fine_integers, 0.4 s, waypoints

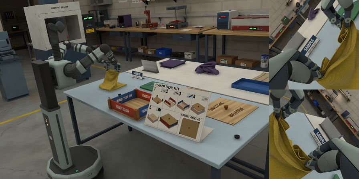R 606 -60 973, 3 12 -99, 94 33 7, 0, tips 13 30 106, 19 43 106, 2 43 106, -11 39 103. L 602 83 971, 2 -12 -99, -94 33 -6, 0, tips 12 -31 105, 14 -44 106, 4 -41 104, -11 -38 103. Base. Camera -827 -1928 1613, 62 71 -34, 72 -68 -10
60625,-6006,97255,-17777,-25303,-1819,34,1322,2985,10562,1873,4280,10570,246,4278,10623,-1077,3902,10286,60154,8304,97081,17864,-25187,1679,0,1195,-3103,10499,1442,-4409,10579,403,-4116,10447,-1086,-3790,10255,0,0,0

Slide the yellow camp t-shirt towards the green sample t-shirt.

67679,-6259,88311,-17773,-25303,-1810,0,1499,5663,9392,1597,2801,9877,389,3408,10151,-1052,3888,10241,67335,8101,88129,17879,-25246,1768,0,1535,-5539,9441,1657,-2875,9926,434,-3683,10174,-1083,-3871,10251,3,1,0
